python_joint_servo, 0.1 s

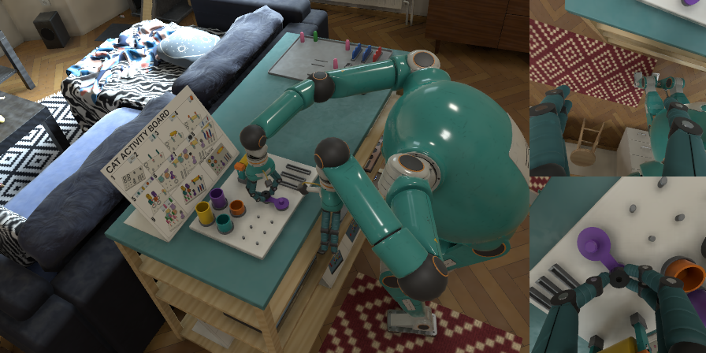R joints 132 5 -74 47 95 -94 31, 501 194 853, -1 -1 -100, 76 65 -1, 18, tips 0 -18 145, 12 17 146, -12 17 146. L joints 136 132 -61 136 -48 114 -46, 241 378 1007, 0 0 -100, 0 -100 0, 126, tips 0 75 145, 12 -74 147, -12 -74 147. Torso joints 329. Base. Camera 75 1052 1923, 30 -62 -72, -94 -29 -14
right.servo_j([2.295, 0.079, -1.284, 0.827, 1.650, -1.645, 0.533])
right.gripper.move(0.018)
right.move_thumb(0.000, -0.018, 0.145)
right.move_index(0.012, 0.017, 0.146)
right.move_middle(-0.012, 0.017, 0.146)
left.servo_j([2.371, 2.299, -1.068, 2.366, -0.831, 1.994, -0.810])
left.gripper.move(0.126)
left.move_thumb(0.000, 0.075, 0.145)
left.move_index(0.012, -0.074, 0.147)
left.move_middle(-0.012, -0.074, 0.147)
torso.move(0.329)
base.move(0.000, 0.000, 0.000)

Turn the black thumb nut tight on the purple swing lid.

right.servo_j([2.300, 0.079, -1.292, 0.827, 1.654, -1.638, 0.996])
right.gripper.move(0.003)
right.move_thumb(0.000, 0.001, 0.137)
right.move_index(0.012, 0.004, 0.141)
right.move_middle(-0.012, 0.003, 0.141)
left.servo_j([2.371, 2.298, -1.067, 2.364, -0.831, 1.995, -0.810])
